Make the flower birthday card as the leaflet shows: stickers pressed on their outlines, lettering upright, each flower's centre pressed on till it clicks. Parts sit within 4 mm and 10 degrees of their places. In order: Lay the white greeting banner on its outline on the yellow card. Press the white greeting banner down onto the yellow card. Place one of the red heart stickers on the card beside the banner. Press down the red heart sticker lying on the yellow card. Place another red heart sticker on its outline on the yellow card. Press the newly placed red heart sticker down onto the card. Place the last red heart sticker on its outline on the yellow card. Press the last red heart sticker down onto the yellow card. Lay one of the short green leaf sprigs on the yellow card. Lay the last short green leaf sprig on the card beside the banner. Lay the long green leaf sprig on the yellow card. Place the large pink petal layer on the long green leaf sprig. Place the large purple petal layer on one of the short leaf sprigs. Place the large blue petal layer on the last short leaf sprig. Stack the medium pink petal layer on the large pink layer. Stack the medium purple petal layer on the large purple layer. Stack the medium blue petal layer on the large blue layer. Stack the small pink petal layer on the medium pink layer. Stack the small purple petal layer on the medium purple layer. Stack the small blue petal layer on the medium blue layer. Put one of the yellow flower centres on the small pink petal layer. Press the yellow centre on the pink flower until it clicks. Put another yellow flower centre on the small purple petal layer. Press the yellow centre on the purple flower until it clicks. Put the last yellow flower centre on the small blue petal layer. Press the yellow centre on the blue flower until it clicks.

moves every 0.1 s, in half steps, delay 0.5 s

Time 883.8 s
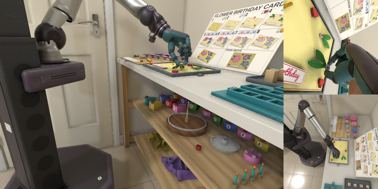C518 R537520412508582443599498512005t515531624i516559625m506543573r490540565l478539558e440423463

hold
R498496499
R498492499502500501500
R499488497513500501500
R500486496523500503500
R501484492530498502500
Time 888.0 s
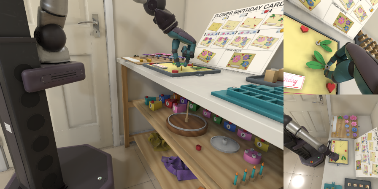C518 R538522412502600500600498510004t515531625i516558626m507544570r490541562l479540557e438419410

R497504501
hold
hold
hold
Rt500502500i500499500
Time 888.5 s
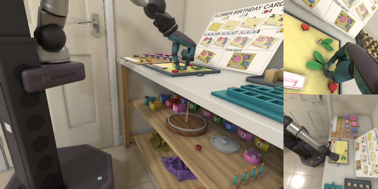C518 R538525412502600500600498510004t515531625i516558626m507544570r490541562l479540557e440420409

R500496500t500501500i500499500
Rt500498500i500502500
R498494499t500495500i500504500
R498488499t500489499i499512499m500500501r500500501l500500501
R498482499t500480499i499523499m500500502r500500502
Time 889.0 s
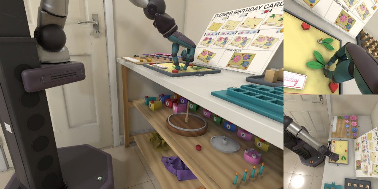C518 R538525412502600500600498510005t515532625i516558626m507544570r490541562l479540557e440420409

R497474501t500478500i500525500l500500502
R497468503t500485500i500517500m500500502r500500502
R492460518500494500500m500500502l500499501
R488456538500486500500r500499501l500499501
R477460566500478500500r500499501
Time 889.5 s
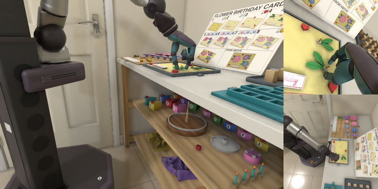C518 R538523412502600500600498510022t515520624i515571625m507544571r490541563l479540557e439419410

R468472588499470502500
R461484609499462502500
R458494621499458502500
R454498629499456502500
R454500630499454502500
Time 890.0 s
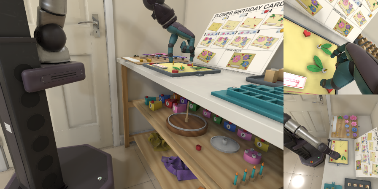C518 R536515418502600501599498516046t515505624i515588625m507543574r490540566l478539559e434416412

R453500632499454502500
R453498632501454503500
R453498632501454503500
R453498632499454502500
R453500632499454502500
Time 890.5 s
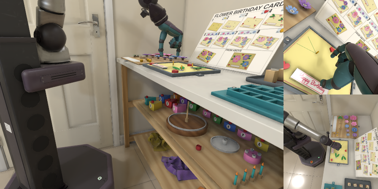C518 R527514443501600500589499545046t515505624i515588625m507544574r490540566l478539559e430415414

R453500632499454502500
R454500630500454500500
R454498630500454500500
R453498632500456500500
R453498632499456502500
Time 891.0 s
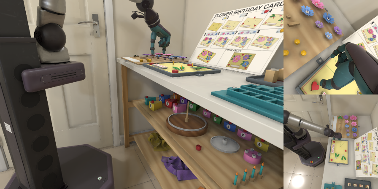C518 R517514472500600499569501573046t515505624i515588625m507544574r490540566l478539559e434415417

R453500632499454502500e560530537
R454500630499454502500e564534543
R454498630500454500500e563536552
R453498632500456500500e558538561
R453498632500456500500
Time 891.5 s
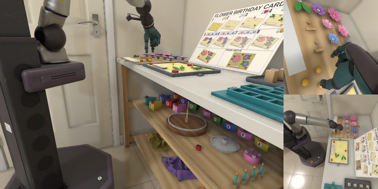C518 R508514501499600498540502591046t515505624i515588625m507544574r490540566l478539559e443419423

R452498630498454499500
R452498630498454499500
R453500628498456499500
R455508622500458500500
R460514611500462500500
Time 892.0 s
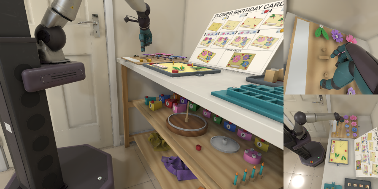C518 R498514529500600496507504600046t515505624i515588625m507544574r490540566l478539559e456427435

R468524588500468500500
R475526566501476498500
R483522538
hold
hold
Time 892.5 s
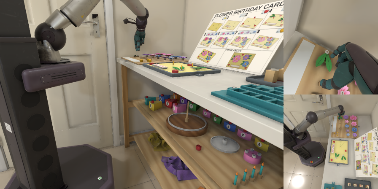C518 R489515557501600495475505597046t515505624i515588625m507544574r490540566l478539559e465439455

hold
hold
R501498498
hold
R502500496
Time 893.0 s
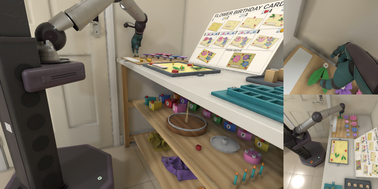C518 R486519566502600495465505593046t515505624i515588625m507544574r490540566l478539559e467445463

R501504492500502500500
R502508490
R503508488
R501514492500502500500
R500518496
R499520497
R499518497
hold
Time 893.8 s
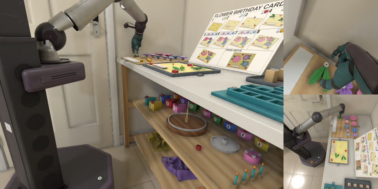C518 R486520565502600495466505594046t515505624i515588625m507544574r490540566l478539559e468445462

hold
hold
hold
hold
hold
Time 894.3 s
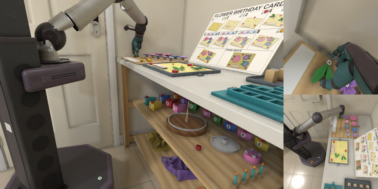C518 R487524564502600495466505594046t515505624i515588625m507544574r490540566l478539559e468446462

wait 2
Rt500505500i500495500
hold
Ri500495500
Rt500504500i500495500
Rt500504500i500495500
Rt500504500i500495500
Rt500504500i500495500
Rt500504500i500500499
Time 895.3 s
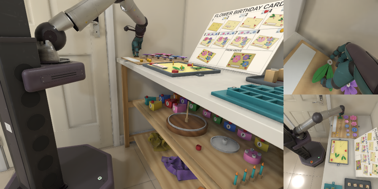C518 R487524564502600495466505594039t515509624i515583625m507544574r490540566l478539559e468446462

Rt500504500i500501500
Rt500505500
hold
Rt500505500
Rt500505500
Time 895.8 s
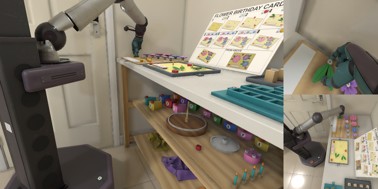C518 R487524564502600495466505594033t515513624i515578625m507544574r490540566l478539559e468446462

R498498499
hold
Rt500505500
hold
Rt500503500i500497500
Rt500503499m500500498r500501498l500500499
Rl500501498
Rm500500497r500500498
Rr500500498l501500498
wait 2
R499494497
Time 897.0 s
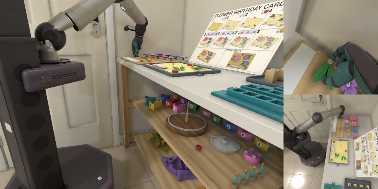C518 R487524564502600495466505594033t515514624i515579626m507544572r490541564l478539558e468446462

R499488497
R498476499
R501466498500502500500
R506458487500510500500
R511454474500522500500
R518460453500538500500
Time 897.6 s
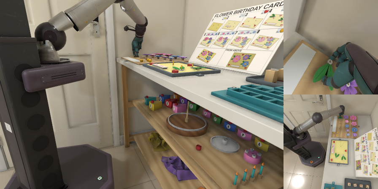C518 R487523564502600495466505594032t515514624i515579626m507544571r490541563l479539557e468446462

R526470441500552500500
R532484427500564500500
R535492419502570501500
R539496412500574500500
R539498410500576500500
